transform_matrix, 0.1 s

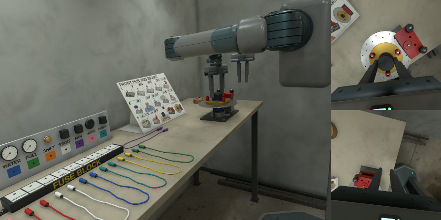R 478 -312 183, 0 0 -100, -97 -24 0, 30. L 524 -90 132, 0 0 -100, -35 -94 0, 58. Base. Camera -202 1033 394, 70 -67 -24, -71 -70 -9
right matrix: 0.241 -0.971 0.000 0.478 -0.971 -0.241 0.003 -0.312 -0.003 -0.001 -1.000 0.183; gripper: 0.030
left matrix: 0.937 -0.348 -0.001 0.524 -0.348 -0.937 0.001 -0.090 -0.002 0.000 -1.000 0.132; gripper: 0.058
base: 0.000 0.000 0.000

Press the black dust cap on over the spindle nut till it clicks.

right matrix: 0.241 -0.971 0.000 0.477 -0.971 -0.241 0.002 -0.311 -0.002 0.000 -1.000 0.183
left matrix: 0.937 -0.348 0.001 0.524 -0.348 -0.937 0.002 -0.090 0.000 -0.002 -1.000 0.122; gripper: 0.048
